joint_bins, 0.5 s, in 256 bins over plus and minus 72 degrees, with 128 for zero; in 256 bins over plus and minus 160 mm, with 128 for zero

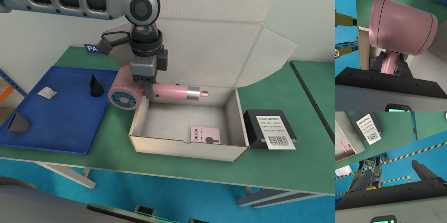R joints 106 87 -78 130 -71 110 -134, 281 -340 299, 0 0 -100, 0 -100 0, 110. L joints 102 37 -104 111 97 -81 -12, 400 123 185, -1 0 -100, 99 10 -1, 37. Torso joints 435. Base. Head 12 54. Camera 112 15 498, 57 12 -81, 21 -98 0

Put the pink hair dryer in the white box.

128 128 128 128 128 128 128 255 124 103 131 106 129 128 131 0 127 128 128 128 128 128
